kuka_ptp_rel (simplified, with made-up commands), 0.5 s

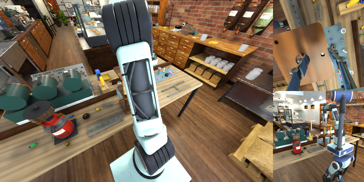R joints 1 23 -24 75 9 84 68, 527 -152 395, 0 0 -100, 100 -3 0, 61. Torso joints 384. Base. Head -32 45. Camera -11 92 723, 60 -37 -71, -52 -85 0

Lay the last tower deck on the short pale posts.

PTP_REL {A1 -0.18, A2 -0.03, A3 0.07, A4 1.96, A5 0.00, A6 -1.92, A7 -0.07}
GRIP(50.1)
